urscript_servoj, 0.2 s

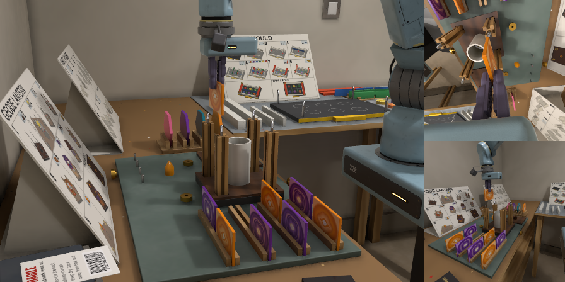R joints -28 28 -34 96 -3 73 59, 562 37 253, 0 0 -100, 100 0 0, 4. Torso joints 530. Base. Camera 806 905 406, -25 -92 -29, -97 26 0
servoj([-0.4926, 0.4853, -0.5956, 1.6695, -0.0474, 1.2701, 1.0225])
rq_move(242)
set_torso([0.530])
set_base([0.000, 0.000, 0.0000])

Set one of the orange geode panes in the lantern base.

servoj([-0.4686, 0.5127, -0.5872, 1.7056, -0.0045, 1.1979, 1.0113])
rq_move(254)
